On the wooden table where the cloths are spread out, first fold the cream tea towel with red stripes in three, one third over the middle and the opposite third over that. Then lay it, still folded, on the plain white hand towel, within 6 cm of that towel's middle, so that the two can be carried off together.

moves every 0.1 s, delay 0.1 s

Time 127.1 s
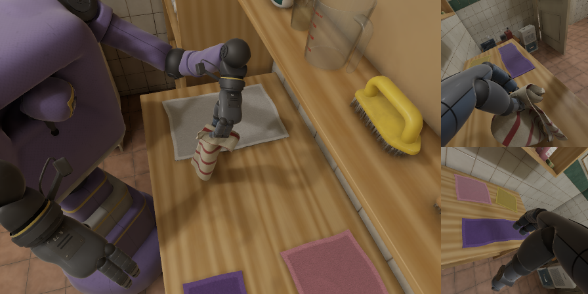C553 R452623283500600500587500451083t517489604i526592607m507592607e369592253 L494646373467594491473499596000t517469607i526455607m507455607e460645443

hold
hold
hold
hold
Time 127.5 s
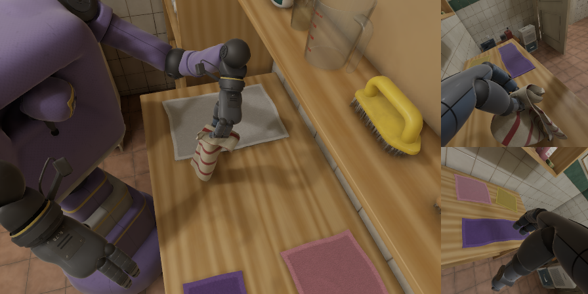C553 R452623283500600500587500451083t517489604i526592607m507592607e369592253 L494646373467594491473499596000t517469607i526455607m507455607e460645443

hold
hold
hold
hold
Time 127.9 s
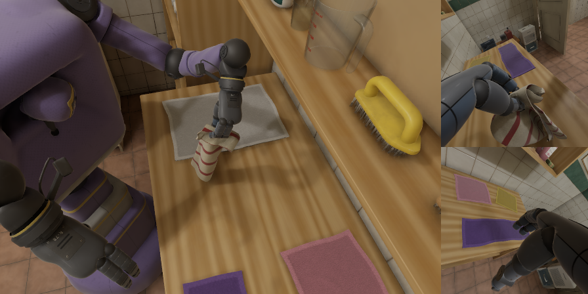C553 R452623283500600500587500451083t517489604i526592607m507592607e369592253 L494646373467594491473499596000t517469607i526455607m507455607e460645443

hold
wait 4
L499498500501501500500
L499497500508503501500
L500496498516505501500e517478487
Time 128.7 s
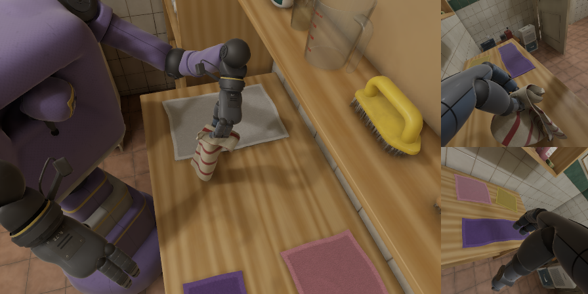C553 R452623283500600500587500451083t517489604i526592607m507592607e369592253 L494646373467594492473499596000t517469607i526455607m507455607e460644443

L500496497521506502500e522467486
L500497497524507502500e523461484
L500496498526507502500e520459479
L500496498526507502500e516460474
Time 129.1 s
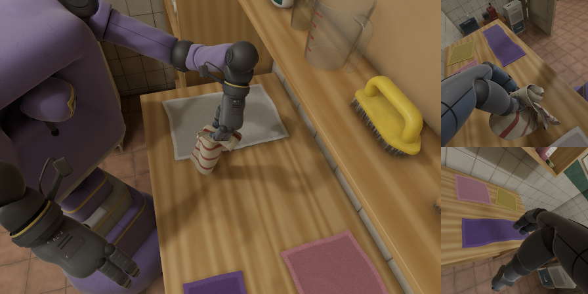C553 R452623283500600500587500451083t517489604i526592607m507592607e369592253 L494646373464591522482471594000t517469607i526455607m507455607e469632438

L500496498525507502500e511462470
L500498499524507502500e507466468
L500498499521507502500e504469470
L500498499517505501500e502473475
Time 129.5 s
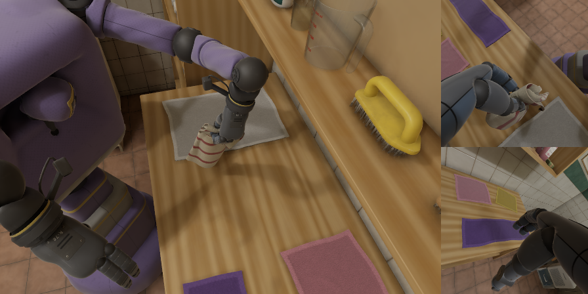C553 R452623283500600500587500451083t517489604i526592607m507592607e369592253 L495644373465574557493437578000t517469607i526455607m507455607e474616427

L499497500510503500500
hold
hold
hold
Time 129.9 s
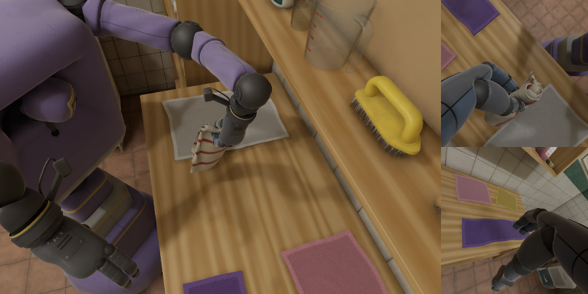C553 R452623283500600500587500451083t517489604i526592607m507592607e369592253 L495644373467563570498425566000t517469607i526455607m507455607e475609420

hold
L499499501
hold
L499500501
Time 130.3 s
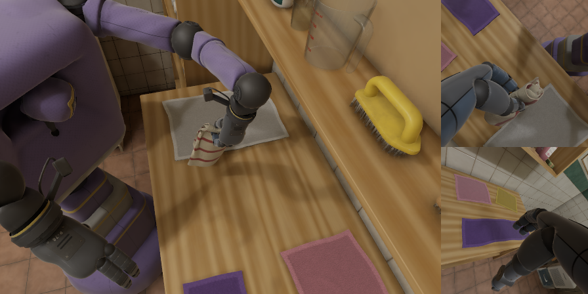C553 R452623283500600500587500451083t517489604i526592607m507592607e369592253 L495644373467563570498425567000t517469607i526455607m507455607e475609421

hold
hold
hold
hold
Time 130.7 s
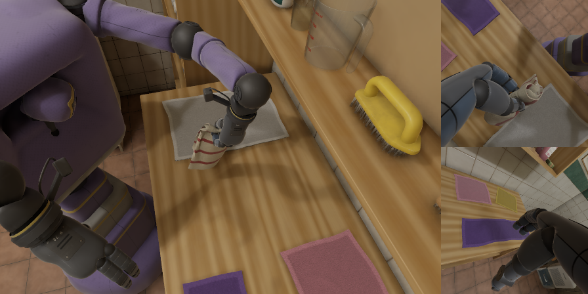C553 R452623283500600500587500451083t517489604i526592607m507592607e369592253 L495644373467563570498426567000t517469607i526455607m507455607e475610421

hold
hold
hold
hold
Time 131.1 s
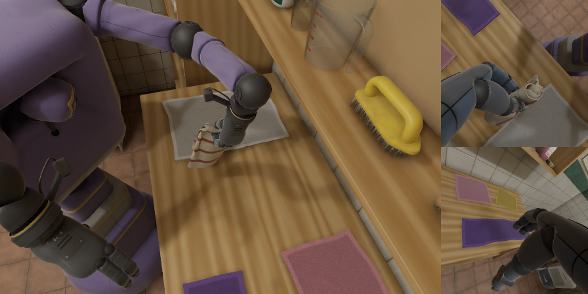C553 R452623283500600500587500451083t517489604i526592607m507592607e369592253 L495644373467563570498426567000t517469607i526455607m507455607e475610421

hold
hold
hold
hold
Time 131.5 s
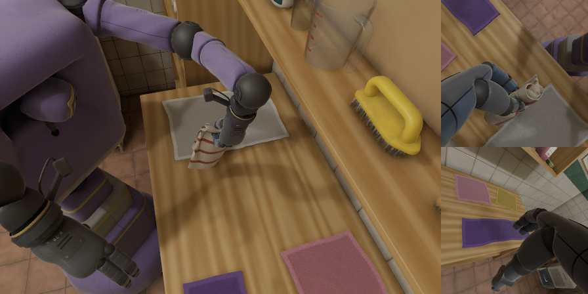C553 R452623283500600500587500451083t517489604i526592607m507592607e369592253 L495644373467563570498426567000t517469607i526455607m507455607e475610421

hold
hold
hold
hold
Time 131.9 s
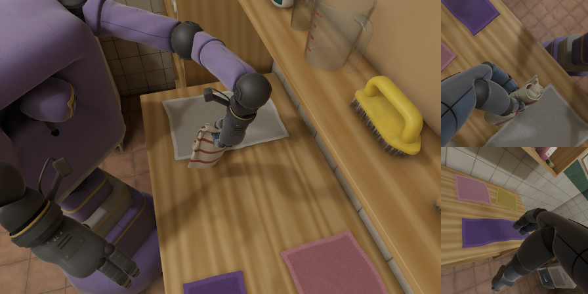C553 R452623283500600500587500451083t517489604i526592607m507592607e369592253 L495644373467563570498426567000t517469607i526455607m507455607e475610421

hold
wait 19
L498508503499499499500e501499505
L499517505498499498500e502500510
L502520503498498497500e501500507
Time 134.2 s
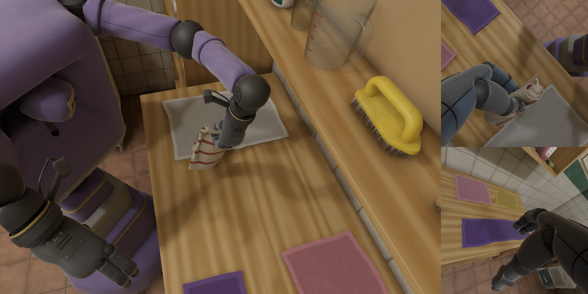C553 R452623283500600500587500451083t517489604i526592607m507592607e369592253 L495647373467564569497426567000t517469607i526455607m507455607e475609422

L504519497498498497500e499500499
L507518492498497496500e498501492
L508518489498497495500
L508518488497497495500
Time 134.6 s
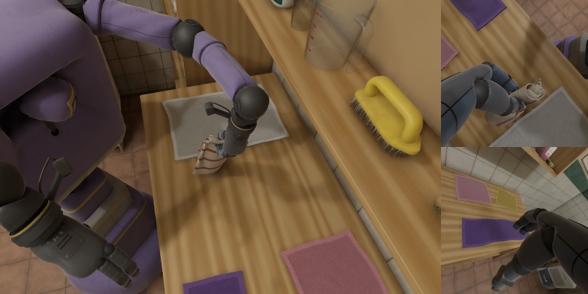C553 R452623283500600500587500451083t517489604i526592607m507592607e369592253 L498656372468568566491428569000t517469607i526455607m507455607e475610423

L508517488496498495500
L508517487495498495500
L508516487495498494500
L507515488495498494500
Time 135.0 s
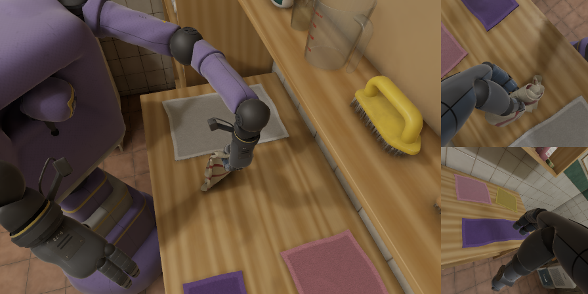C553 R452623283500600500587500451083t517489604i526592607m507592607e369592253 L502664366471574561483433573000t517469607i526455607m507455607e474612419

L506513490496498495500
L503507495
L500502498499499499500
L499499501
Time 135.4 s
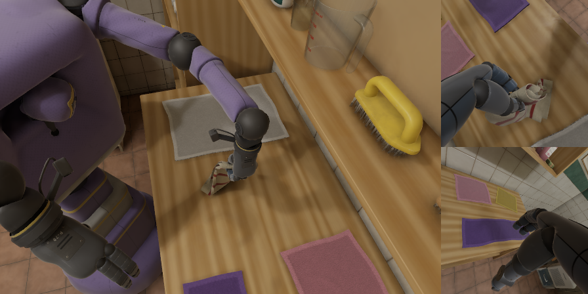C553 R452623283500600500587500451083t517489604i526592607m507592607e369592253 L505669362474578557478437575000t517469607i526455607m507455607e473615416

hold
hold
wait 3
L504506494495496497500
L509514487490491493500
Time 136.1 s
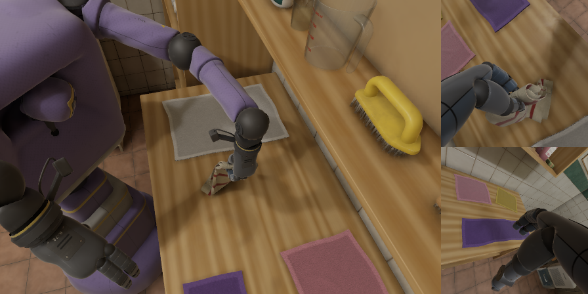C553 R452623283500600500587500451083t517489604i526592607m507592607e369592253 L505669362473578557478438575000t517469607i526455607m507455607e473615416

L511518484488488492500
L511518483487488491500
L509519483486489490500
L508519484485490489500
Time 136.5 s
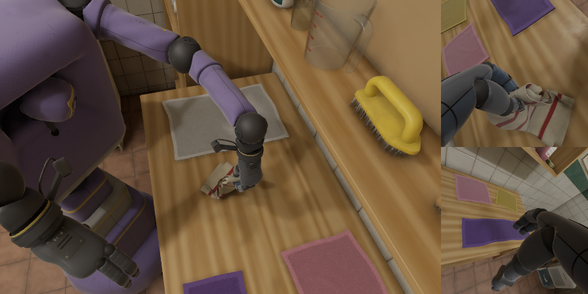C553 R452623283500600500587500451083t517489604i526592607m507592607e369592253 L510677355475588539460454579000t517469607i526455607m507455607e472619418

L507519485485491489500
L506519485485492488500
L505519485485493488500
L504518486486493488500
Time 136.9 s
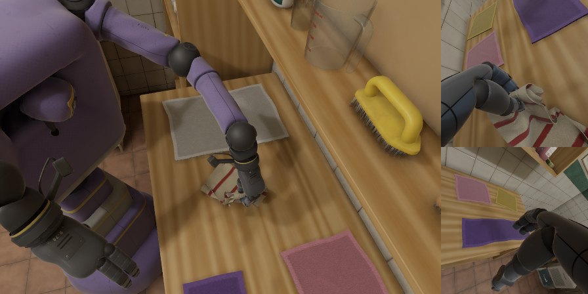C553 R452623283500600500587500451083t517489604i526592607m507592607e369592253 L514686347487598517443479579000t517468607i526455607m507455607e470626422

L503516488487494489500
L502514490488496490500
L502512491489497491500
L501512491489497491500t506458475
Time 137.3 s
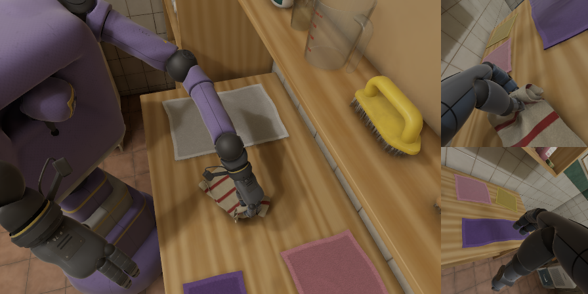C553 R452623283500600500587500451083t517489604i526592607m507592607e369592253 L516693341503600497435504576000t517468607i526455607m507455607e467634425

L501513491489497491500
L500512493490497491500
L500506496
L499501499
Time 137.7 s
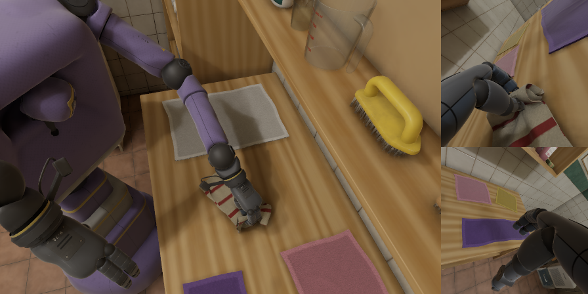C553 R452623283500600500587500451083t517489604i526592607m507592607e369592253 L518699336517597483433524571000t517468607i526455607m507455607e462641425

hold
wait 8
Li500525482m500515491
Lt504470485i500516489m500507495
Lt501495496i500496497m500492499
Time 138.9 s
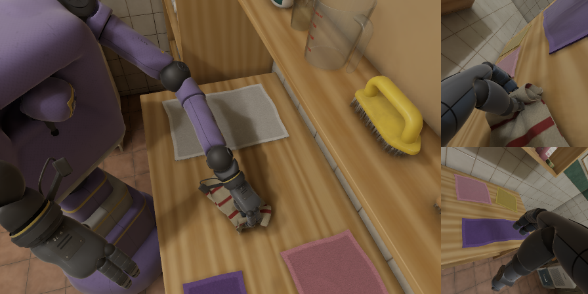C553 R452623283500600500587500451083t517489604i526592607m507592607e369592253 L518699336518597482433526570000t517468607i526455607m507455607e462642424

Lt500514499i500483499m500484499
Lt500518499i500481500m500484500
Lt500519500i500485500m500485500
Lt500509500i500493500m500493500
